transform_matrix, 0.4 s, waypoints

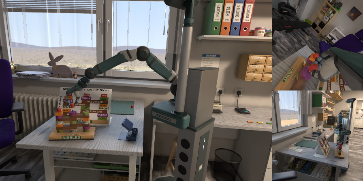R 507 545 975, -2 4 -100, 69 72 1, 16, tips 16 30 123, 25 63 125, 7 59 125. Base. Camera -547 1021 1341, 69 -69 -23, -70 -71 4
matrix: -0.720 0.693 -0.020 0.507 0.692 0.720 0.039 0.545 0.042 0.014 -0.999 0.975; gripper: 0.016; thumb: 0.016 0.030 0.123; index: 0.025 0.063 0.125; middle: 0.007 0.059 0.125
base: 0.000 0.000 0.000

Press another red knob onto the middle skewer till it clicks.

matrix: -0.733 0.680 -0.002 0.508 0.680 0.733 0.034 0.544 0.025 0.023 -0.999 0.969; gripper: 0.001; thumb: 0.020 0.061 0.111; index: 0.021 0.044 0.119; middle: 0.006 0.045 0.119
